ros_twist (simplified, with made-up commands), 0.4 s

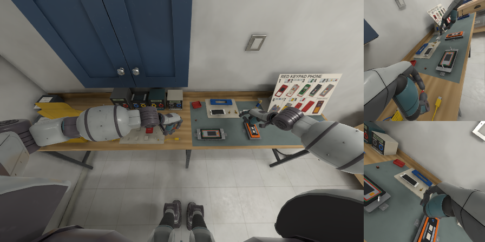R 544 -413 95, -1 0 -100, 98 18 -1, 0, tips 44 96 117, 40 136 150, 7 50 80. L 488 57 97, -6 -7 -100, -79 61 0, 1, tips 24 -42 133, 27 -74 136, 9 -54 92. Base. Head 2 56. Camera 111 2 758, 56 2 -83, 3 -100 0

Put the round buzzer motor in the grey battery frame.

right_twist: {linear: {x: 0.000, y: 0.000, z: 0.000}, angular: {x: 0.00, y: 0.00, z: 0.00}}
right_gripper: {position: 0.000}
right_thumb: {thumb_x: 0.000, thumb_y: 0.000, thumb_z: 0.000}
right_index: {index_x: 0.000, index_y: 0.000, index_z: 0.000}
right_middle: {middle_x: 0.000, middle_y: 0.000, middle_z: 0.000}
left_twist: {linear: {x: -0.022, y: 0.100, z: -0.035}, angular: {x: 0.00, y: 0.00, z: 0.00}}
left_gripper: {position: 0.002}
left_thumb: {thumb_x: 0.000, thumb_y: 0.000, thumb_z: 0.000}
left_index: {index_x: 0.000, index_y: 0.000, index_z: 0.000}
left_middle: {middle_x: 0.000, middle_y: 0.000, middle_z: 0.000}
cmd_vel: {linear: {x: 0.000, y: 0.000}, angular: {z: 0.000}}
head: {pan: 0.00, tilt: 0.00}
